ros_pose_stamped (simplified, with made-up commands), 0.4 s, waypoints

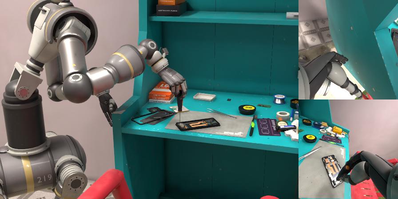R 514 -483 872, 23 10 -97, 39 -92 0, 14, tips 13 24 105, 20 52 106, 5 49 105, -9 37 47, -18 35 43. L 356 -233 727, -15 -90 -41, -48 -30 83, 81, tips 13 10 103, 18 -89 104, 3 -89 105, -11 -90 102, -24 -88 86. Camera -229 -1834 1407, 39 86 -34, 90 -43 -3
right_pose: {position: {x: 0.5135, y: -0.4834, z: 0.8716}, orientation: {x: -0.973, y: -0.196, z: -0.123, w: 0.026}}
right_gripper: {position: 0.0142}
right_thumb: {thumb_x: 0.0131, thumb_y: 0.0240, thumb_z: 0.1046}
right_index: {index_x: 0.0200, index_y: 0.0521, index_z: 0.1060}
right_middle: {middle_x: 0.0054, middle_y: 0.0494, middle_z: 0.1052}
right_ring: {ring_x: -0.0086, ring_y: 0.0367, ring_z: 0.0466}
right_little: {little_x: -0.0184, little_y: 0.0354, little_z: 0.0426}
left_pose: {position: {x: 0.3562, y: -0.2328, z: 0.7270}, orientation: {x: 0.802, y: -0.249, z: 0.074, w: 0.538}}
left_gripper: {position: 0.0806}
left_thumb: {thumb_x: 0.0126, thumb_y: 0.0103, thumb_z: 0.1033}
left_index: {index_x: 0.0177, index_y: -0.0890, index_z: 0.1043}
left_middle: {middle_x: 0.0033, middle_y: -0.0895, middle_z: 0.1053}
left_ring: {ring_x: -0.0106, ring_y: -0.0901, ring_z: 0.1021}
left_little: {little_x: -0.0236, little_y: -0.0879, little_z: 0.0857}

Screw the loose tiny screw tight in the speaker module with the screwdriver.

right_pose: {position: {x: 0.5176, y: -0.4861, z: 0.8706}, orientation: {x: -0.860, y: -0.494, z: -0.110, w: 0.063}}
right_gripper: {position: 0.0000}
right_thumb: {thumb_x: 0.0161, thumb_y: 0.0347, thumb_z: 0.1021}
right_index: {index_x: 0.0185, index_y: 0.0429, index_z: 0.1024}
right_middle: {middle_x: 0.0049, middle_y: 0.0490, middle_z: 0.1049}
right_ring: {ring_x: -0.0087, ring_y: 0.0368, ring_z: 0.0463}
right_little: {little_x: -0.0181, little_y: 0.0354, little_z: 0.0426}
left_pose: {position: {x: 0.3561, y: -0.2329, z: 0.7271}, orientation: {x: 0.802, y: -0.249, z: 0.074, w: 0.538}}
